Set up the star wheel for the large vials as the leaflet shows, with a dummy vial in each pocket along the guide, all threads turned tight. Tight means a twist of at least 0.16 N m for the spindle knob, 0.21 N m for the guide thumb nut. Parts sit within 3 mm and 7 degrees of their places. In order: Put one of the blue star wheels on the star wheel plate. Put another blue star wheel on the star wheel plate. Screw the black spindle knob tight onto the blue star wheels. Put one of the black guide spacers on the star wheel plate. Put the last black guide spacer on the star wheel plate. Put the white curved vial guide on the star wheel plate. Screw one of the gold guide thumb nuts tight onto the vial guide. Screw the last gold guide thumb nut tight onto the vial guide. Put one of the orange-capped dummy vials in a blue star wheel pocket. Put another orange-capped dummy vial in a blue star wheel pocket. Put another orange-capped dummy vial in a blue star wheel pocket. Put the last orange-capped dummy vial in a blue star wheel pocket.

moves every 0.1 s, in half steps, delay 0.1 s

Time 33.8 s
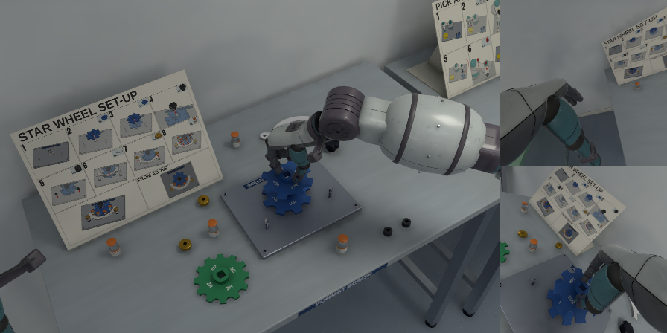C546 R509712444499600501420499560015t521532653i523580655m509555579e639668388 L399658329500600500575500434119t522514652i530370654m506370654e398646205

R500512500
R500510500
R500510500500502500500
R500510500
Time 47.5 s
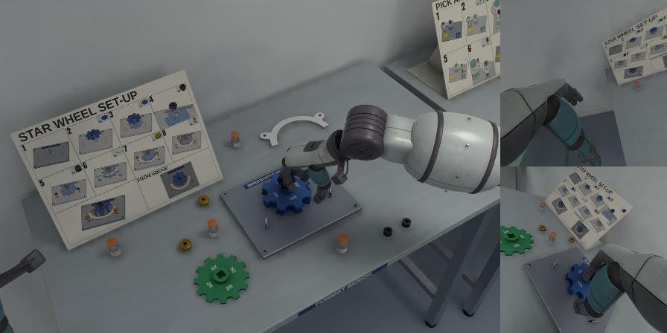C546 R517715432500600501417500556029t521522653i522589654m509554593e649671383 L399658329500600500575500434119t522514652i530370654m506370654e398647206

R469500540i499507501
R487500551i498509501
R507502553i498506500
R526502543i498503500
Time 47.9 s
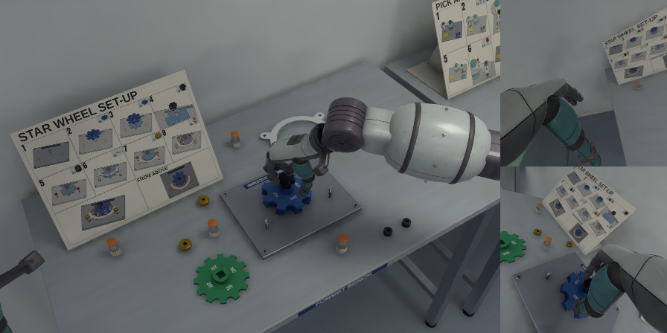C546 R510714438500600500417500555032t521522653i522595655m509554593e641669387 L399658329500600500575500434119t522514652i530370654m506370654e398647205

R539500529i499500500
R548498512i499497500
R549500493i500495500
R542502477i500493499
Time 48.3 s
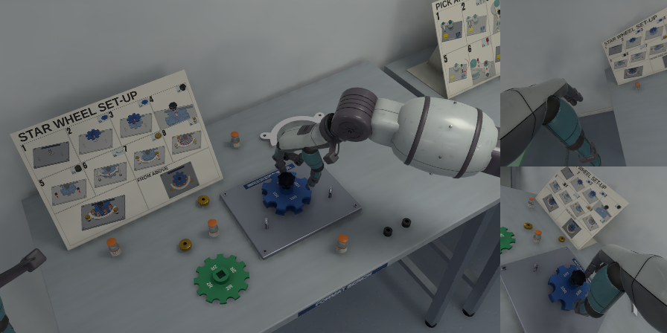C546 R517715445500600500417500556035t521522653i520601655m509554593e645670385 L399658329500600500575500433119t522514652i530370654m506370654e398647206

R531500465i500492499
R513500454i500493499
R496500452i500495500
R475502459
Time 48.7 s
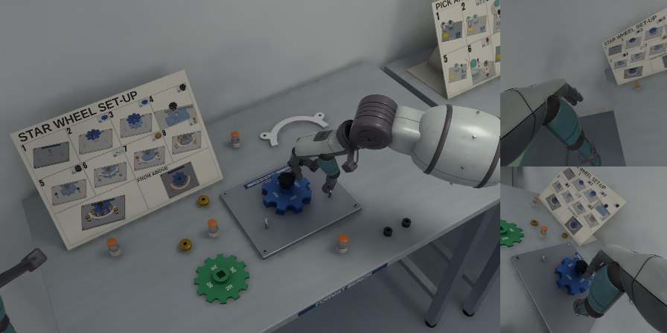C546 R524715438499600501418499557032t521522653i521594654m509554593e652672380 L400658329500600500575500433119t522514652i530370654m506370654e398647206

R462502473i499500500
R454502491i499502500
R454500507i499504500
R459500525i499505500e460482522 Le500502500
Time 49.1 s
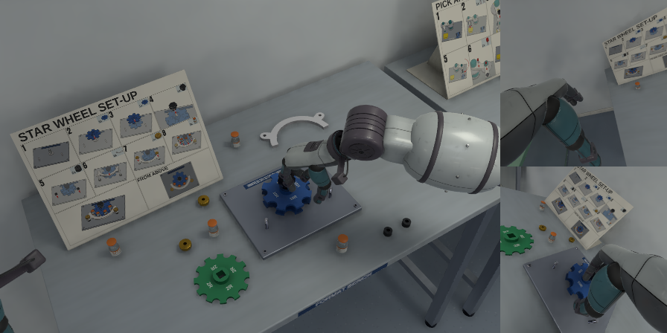C546 R517715432500600501417500556030t521522653i522590654m509554593e649671383 L399658329500600500575500434119t522514652i530370654m506370654e398647206

R469500540i499507501
R488500548
R505502550i498506500
R509500534
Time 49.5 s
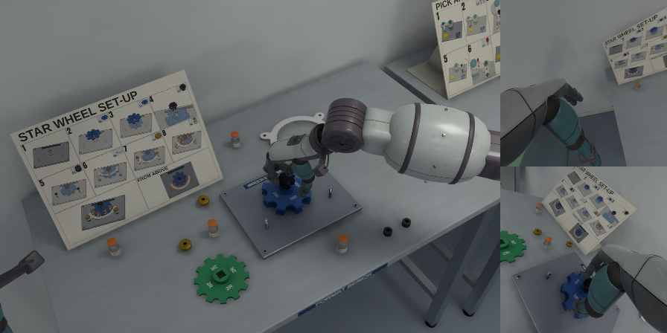C546 R510715438500600500417500555032t521522653i522596655m509554593e641669387 L399658329500600500575500434119t522514652i530370654m506370654e398647206

hold
Ri499498500
hold
Ri500496500
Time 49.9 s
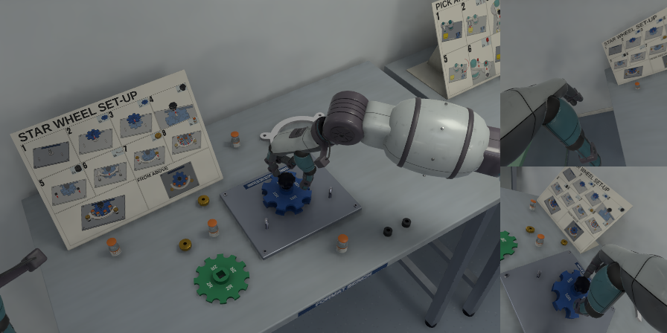C546 R511715442500600500417500556034t521522653i521599655m509554593e641669387 L400658329500600500575500433119t522514652i530370654m506370654e398647206

Ri500495500
Ri500494500
hold
R503500501i500494499
R519500510i500493499
R536500516
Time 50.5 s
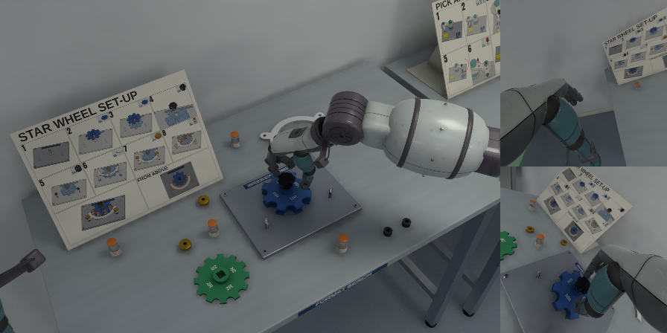C546 R511715443500600501417500556033t521522653i521597655m509554593e641669387 L399658329500600500575500434119t522514652i530370654m506370654e398647206

R548500508i500491499
R549500493i501491499
R543500474i501491499
R531500460i500493500
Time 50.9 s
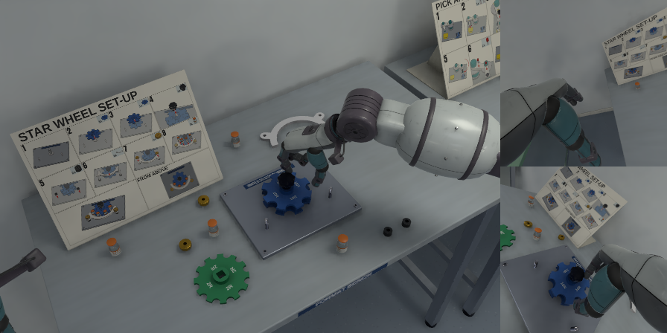C546 R520715444500600501417499556032t521522653i521595654m509554593e647671384 L400658329500600500575500433119t522514652i530370654m506370654e398647206

R512500455i500496500
R495500455
R477500462i499504500
R466502475i499505500
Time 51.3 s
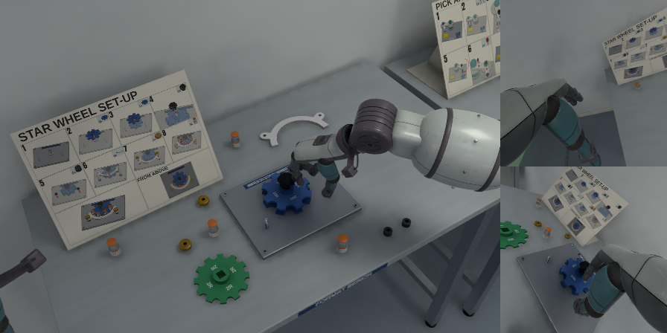C546 R523715435500600501417499556029t521522653i522588654m509554593e653673380 L400658329500600500575500434119t522514652i530370654m506370654e398647206

R457502492i499505500
R454500507
R459500525i499505501e460486522
R469500540e465486519
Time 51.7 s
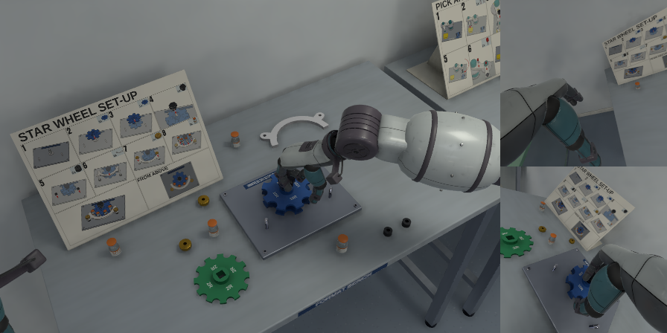C546 R515715432500600500417500556029t521522653i522589654m509554593e646671384 L400658329500600500575500434119t522514652i530370654m506370654e398647206

R486502549i498507501e476492514
R506502552i498506500e490498506
R523502542e505502497
R534500529e517504490
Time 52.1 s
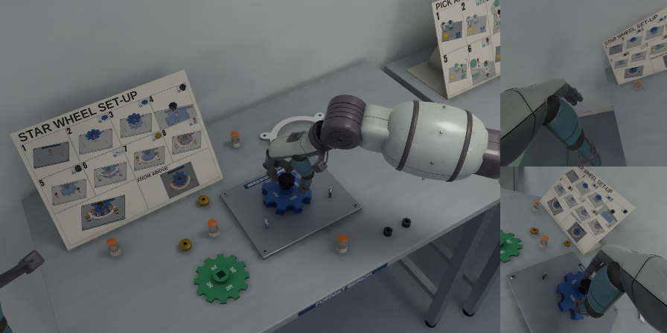C546 R510715441500600500417500556033t521522653i521597655m509554593e641669387 L399658329500600500575500434119t522514652i530370654m506370654e398647205

R540500514i499498500
R539500501i499496500
R538500490i500495500
R533500482i500493499
